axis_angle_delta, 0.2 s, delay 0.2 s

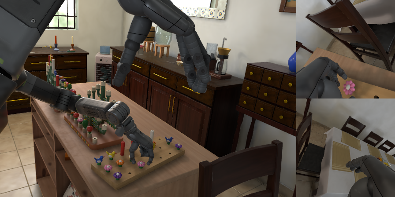R 440 -321 534, 0 0 -100, 100 0 0, 96, tips 15 -12 123, 21 106 124, 4 106 125, -13 107 122, -28 104 102. L 526 177 54, -1 0 -100, -98 18 1, 26, tips 15 -18 124, 15 -75 126, 6 -44 74, -10 -40 66, -21 -39 59. Base. Camera 352 -688 637, 19 92 -34, 98 -17 8

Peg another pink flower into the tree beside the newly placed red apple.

right position: 0.0 0.0 0.0
left position: 0.0 0.0 -0.6; rotation: -0.49 -0.87 0.02 0.1; gripper: 1.7; thumb: 0.0 -0.6 0.0; index: 0.0 0.8 0.0; middle: 0.0 0.1 -0.1; ring: 0.0 0.0 0.0; little: 0.0 0.0 0.0
base: 0.0 0.0 0.0
